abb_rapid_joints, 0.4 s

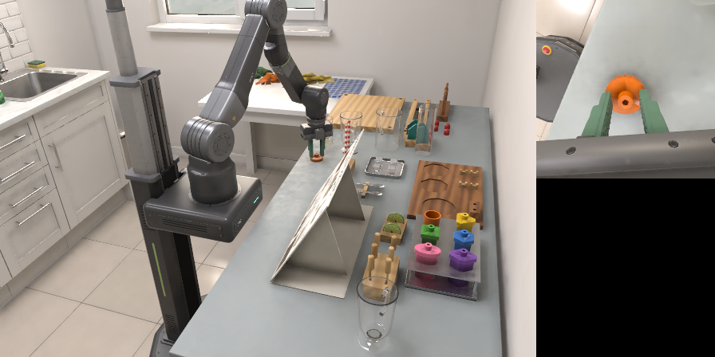R joints -73 52 92 0 36 129, 261 440 875, 0 0 -100, 82 57 0, 31. Torso joints 532. Base. Camera 705 -1079 1685, -34 80 -50, 93 36 -6
MoveAbsJ [-73.2,51.5,92.3,-0.1,36.1,128.8], vmax, fine, tool0;
g_MoveTo 31.3;
Set_torso [532.1];
Set_base [0.0,0.0,0.0];

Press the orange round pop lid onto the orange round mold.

MoveAbsJ [-73.1,51.5,92.3,-0.1,36.2,128.8], vmax, fine, tool0;
g_MoveTo 0.3;
Set_base [0.0,-0.1,0.0];
